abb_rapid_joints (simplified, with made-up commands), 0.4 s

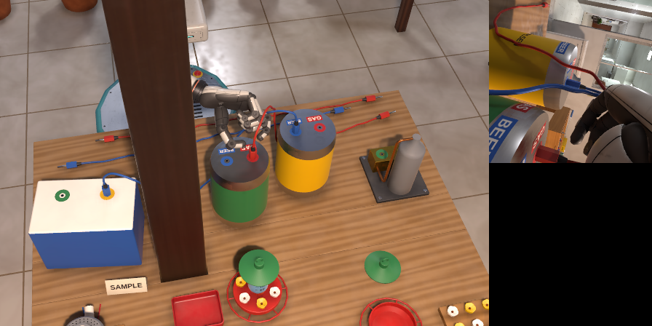R joints -1 39 78 72 60 161, 875 205 282, 87 26 -42, -27 96 5, 17, tips 25 39 154, 24 94 156, 9 61 105, -15 57 95, -30 55 84. Torso joints 459. Base. Camera 1889 -34 1563, -59 13 -79, 19 98 1
MoveAbsJ [-0.9,38.7,78.4,72.1,60.0,161.2], v10, fine, tool0;
g_MoveTo 17.3;
Set_thumb [24.6,39.1,154.4];
Set_index [24.3,94.0,156.2];
Set_middle [9.1,61.4,105.0];
Set_ring [-14.6,57.2,95.5];
Set_little [-30.3,55.0,84.4];
Set_torso [459.2];
Set_base [0.0,0.0,0.0];

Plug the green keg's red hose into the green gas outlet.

MoveAbsJ [2.6,25.7,93.5,62.7,66.9,145.4], v300, fine, tool0;
g_MoveTo 17.6;
Set_thumb [24.7,38.6,154.4];
Set_index [24.2,94.4,156.1];
Set_middle [8.3,61.7,105.2];
Set_ring [-13.6,57.2,94.5];
Set_little [-29.5,55.0,84.2];
Set_base [0.0,-0.1,0.0];
